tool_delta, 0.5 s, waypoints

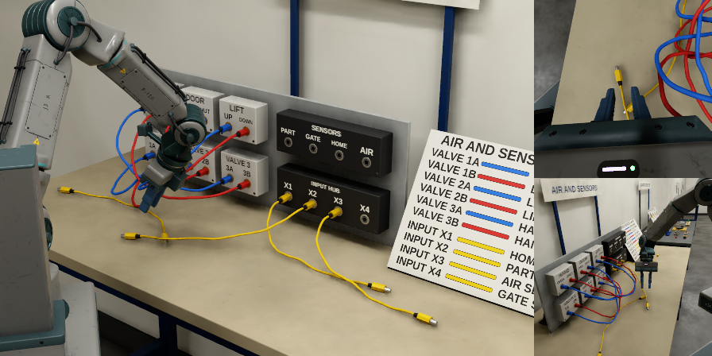R -265 754 1789, -44 87 22, 44 -1 90, 25. Base. Camera 847, 0 36 93, 100 1 0

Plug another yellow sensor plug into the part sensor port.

R516493556510498483500 B500500500
